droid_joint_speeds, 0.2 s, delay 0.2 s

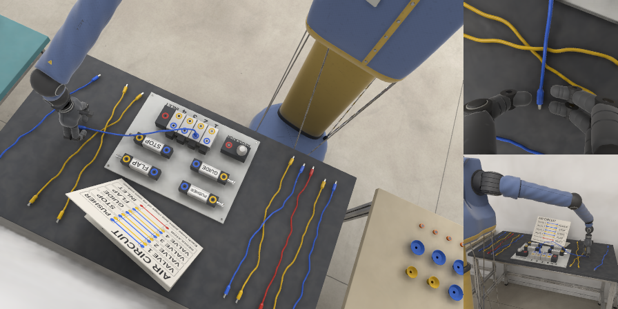R joints 75 50 -111 50 -59 12 71, 818 -716 24, 0 -1 -100, 91 42 -1, 29, tips 0 -27 158, 15 25 160, -15 25 160. Torso joints 922. Base. Camera 972 -28 1251, -32 -11 -94, -57 82 10

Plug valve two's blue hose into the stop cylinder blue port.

[-0.05, -0.03, 0.01, -0.07, 0.03, 0.02, -0.02, 0.84, 0.000, -0.005, 0.000, 0.000, -0.006, -0.003, 0.000, -0.016, -0.003, 0.000, 0.000, 0.000, 0.00]
